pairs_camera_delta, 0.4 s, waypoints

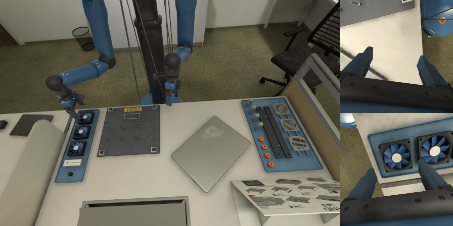R -526 -15 960, 5 56 82, 4 82 -57, 88. L 15 -86 922, 1 68 73, 36 -68 64, 94. Base. Camera 1598, -6 -56 -83

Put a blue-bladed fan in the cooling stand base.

R: position x=+1 y=+13 z=+18 | L: position x=+1 y=+12 z=+18 | base forward=+0 left=+0 turn_left=+0.0
